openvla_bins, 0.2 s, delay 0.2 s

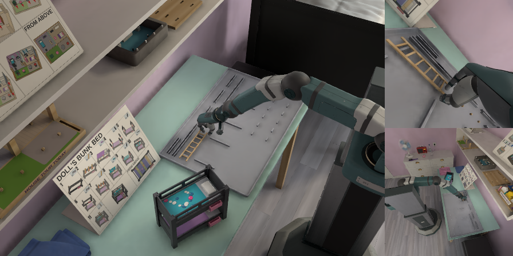R 62 16 1954, 5 60 80, -86 -38 34, 6, tips 15 32 125, 15 62 126, 6 44 74. Base. Camera 1508, -1 -66 -75

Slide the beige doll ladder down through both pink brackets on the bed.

128 128 128 128 128 128 12 128 131 128 128 126 128 128 128 128 128 128 128
